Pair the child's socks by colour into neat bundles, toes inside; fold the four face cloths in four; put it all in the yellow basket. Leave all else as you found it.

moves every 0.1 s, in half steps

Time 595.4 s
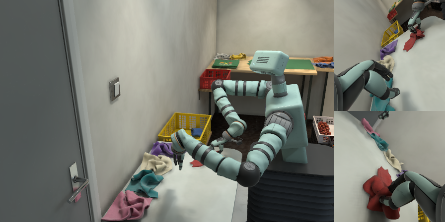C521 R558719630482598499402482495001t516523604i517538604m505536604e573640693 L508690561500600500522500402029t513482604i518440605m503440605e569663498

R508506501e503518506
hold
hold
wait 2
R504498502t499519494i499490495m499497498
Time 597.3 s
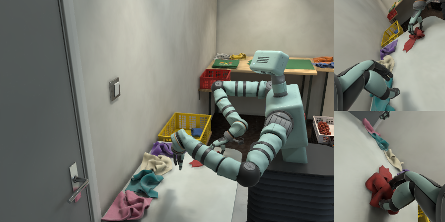C521 R560718630483598499402483496031t513517604i518561605m503561605e573642694 L508690561500600500522500402029t513482604i518440605m503440605e569663498

R510476503500500498500
R511468507502500496500
R511460511502500496500
R510458515499498494500
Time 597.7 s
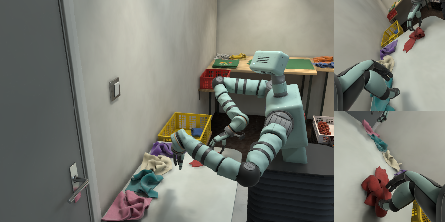C521 R562711632485599499401485495031t513517604i518561605m503561605e574636696 L508690561500600501522500402029t513482604i518440605m503440605e569663498

R508458521499494494500e518452534
R507460527501492494500
R503460530501492492500
R502462534501492492500
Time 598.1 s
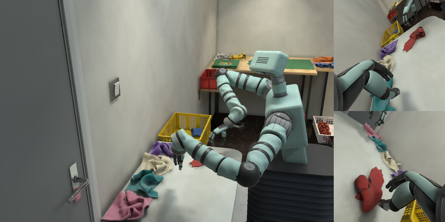C521 R563702638491600499401491489031t513517604i518561605m503561605e579626705 L508690561500600501522500402029t513482604i518440605m503440605e569663498

R502464538501490494500
R500466542501490494500
R499468546501492492500
R497472547501492492500
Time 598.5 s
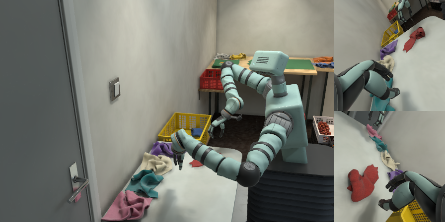C521 R562695647497600499402497482031t513517604i518561605m503561605e590619717 L508690561500600501522500402029t513482604i518440605m503440605e569663498

R494476543501492494500
R494482537
R497488528500496498500
R500492516
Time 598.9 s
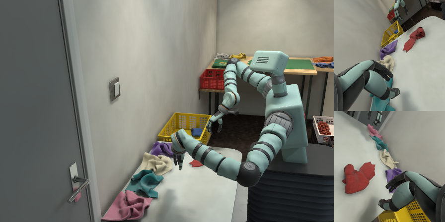C521 R561692655499600499403499478031t513517604i518561605m503561605e600617726 L508690561500600501522500402029t513482604i518440605m503440605e569663498

hold
hold
hold
hold
